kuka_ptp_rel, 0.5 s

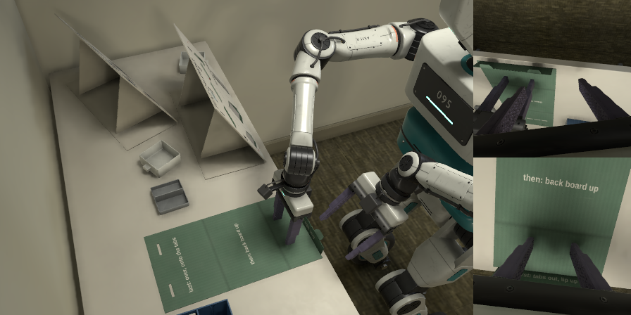R joints 98 4 -113 72 -79 69 -116, 517 5 14, 7 0 -100, 2 -100 0, 70. L joints 122 34 -126 135 -117 59 -58, 428 114 94, 50 -10 -86, -17 96 -21, 100. Torso joints 307. Camera 851 598 1033, -22 -63 -74, -94 33 0

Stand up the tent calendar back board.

R: PTP_REL {A1 1.87, A2 1.87, A3 -0.33, A4 8.06, A5 -1.07, A6 -0.73, A7 6.31}
L: PTP_REL {A1 -3.68, A2 21.50, A3 3.82, A4 -13.84, A5 26.64, A6 -10.21, A7 -4.25}
L: GRIP(80.4)
